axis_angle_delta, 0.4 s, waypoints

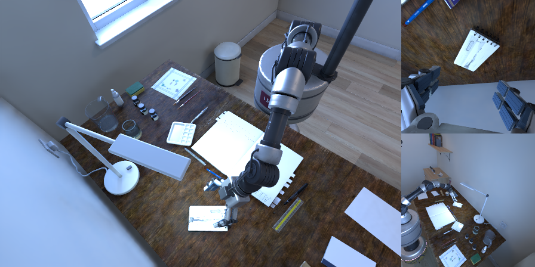R 752 126 140, 48 -32 -82, 56 83 0, 117. Camera 884 284 948, -34 -42 -84, -67 74 -10

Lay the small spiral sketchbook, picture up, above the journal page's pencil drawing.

position: 0.4 -1.3 -3.0; rotation: 0.31 0.45 0.84 4.9; gripper: 7.0
